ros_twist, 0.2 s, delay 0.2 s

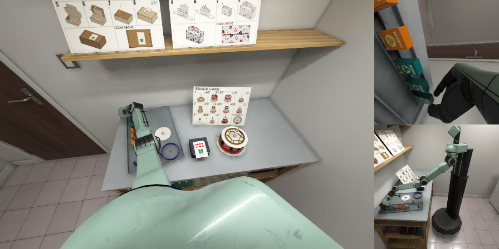R 903 -184 872, 60 -41 -69, 50 86 -8, 11, tips 20 35 149, 20 78 150, 8 52 89, -14 49 80. Base. Head -43 52. Camera 85 -51 1611, 45 -42 -79, -68 -73 0

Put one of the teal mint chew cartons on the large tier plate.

twist: {linear: {x: 0.002, y: 0.000, z: -0.004}, angular: {x: 0.00, y: 0.00, z: 0.00}}
gripper: {position: 0.011}
thumb: {thumb_x: 0.000, thumb_y: 0.000, thumb_z: 0.000}
index: {index_x: 0.000, index_y: 0.000, index_z: 0.000}
middle: {middle_x: 0.000, middle_y: 0.000, middle_z: 0.000}
ring: {ring_x: 0.000, ring_y: 0.000, ring_z: 0.000}
cmd_vel: {linear: {x: 0.000, y: 0.000}, angular: {z: 0.00}}
head: {pan: 0.00, tilt: 0.00}
